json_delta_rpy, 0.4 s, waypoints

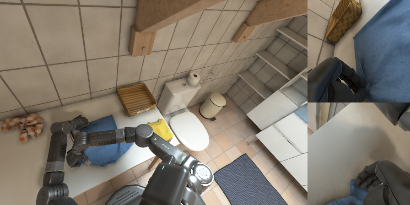R 422 209 24, 1 -34 -94, -3 94 -34, 35, tips 15 22 124, 21 72 125, 4 72 125, -13 73 122, -28 74 110. L 631 148 27, 28 2 -96, -29 96 -7, 0, tips 15 -41 123, 20 -56 125, 4 -54 125, -12 -50 122, -27 -52 110. Base. Camera 82 175 994, 45 -47 -76, -48 -84 23

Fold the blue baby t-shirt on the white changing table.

{"right": {"position": {"x": 0.6, "y": 6.2, "z": -0.3}, "rotation": {"roll": 0.0, "pitch": -0.1, "yaw": 0.0}, "grip": 0.36, "thumb": {"thumb_x": 0.1, "thumb_y": -0.1, "thumb_z": 0.0}, "index": {"index_x": 0.0, "index_y": 1.1, "index_z": 0.2}, "middle": {"middle_x": 0.1, "middle_y": -0.7, "middle_z": 0.0}, "ring": {"ring_x": 0.1, "ring_y": -0.9, "ring_z": -0.1}, "little": {"little_x": 0.1, "little_y": -0.6, "little_z": 0.0}}, "left": {"position": {"x": -0.4, "y": -0.7, "z": -0.3}, "rotation": {"roll": -0.1, "pitch": 0.0, "yaw": -0.3}, "thumb": {"thumb_x": 0.9, "thumb_y": -8.1, "thumb_z": -3.1}, "index": {"index_x": 0.1, "index_y": 6.9, "index_z": -2.0}, "middle": {"middle_x": 0.3, "middle_y": 1.2, "middle_z": -0.9}, "ring": {"ring_x": 0.0, "ring_y": -0.4, "ring_z": 0.0}, "little": {"little_x": -0.8, "little_y": -0.9, "little_z": 0.0}}, "base": {"forward": -0.5, "left": -0.2, "turn_left": 0.0}}
